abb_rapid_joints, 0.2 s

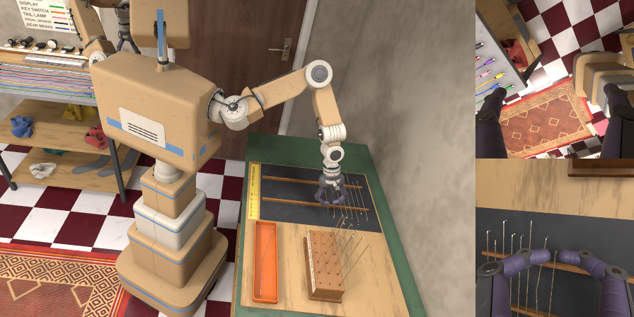R joints 125 35 118 111 21 1 9, 124 -675 79, -12 -29 -95, -44 87 -22, 10, tips 0 -13 130, 0 13 131. L joints -24 133 19 101 -69 35 -146, 348 468 244, 0 0 -100, -1 -100 0, 126, tips 0 75 146, 0 -74 147. Torso joints 541. Base. Camera -798 -649 1030, 68 28 -68, 46 -88 9
T_ROB_R: MoveAbsJ [124.8,34.7,117.5,110.8,21.4,1.0,9.2], vmax, fine, tool0;
T_ROB_R: g_MoveTo 9.6;
T_ROB_R: Set_thumb [0.0,-13.3,129.8];
T_ROB_R: Set_index [0.0,12.9,130.6];
T_ROB_L: MoveAbsJ [-23.8,133.0,18.9,101.1,-68.7,35.1,-145.8], vmax, fine, tool0;
T_ROB_L: g_MoveTo 126.1;
T_ROB_L: Set_thumb [0.0,74.5,146.0];
T_ROB_L: Set_index [0.0,-74.1,146.5];
Set_torso [541.2];
Set_base [0.0,0.0,0.0];

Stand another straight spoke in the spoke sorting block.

T_ROB_R: MoveAbsJ [127.9,43.8,119.3,106.9,25.9,-2.0,6.4], vmax, fine, tool0;
T_ROB_R: g_MoveTo 9.4;
T_ROB_R: Set_thumb [0.0,-13.5,129.8];
T_ROB_R: Set_index [0.0,13.0,130.6];
T_ROB_L: MoveAbsJ [-23.9,133.1,18.9,101.1,-68.7,35.0,-145.7], vmax, fine, tool0;
Set_base [0.0,-0.1,0.0];
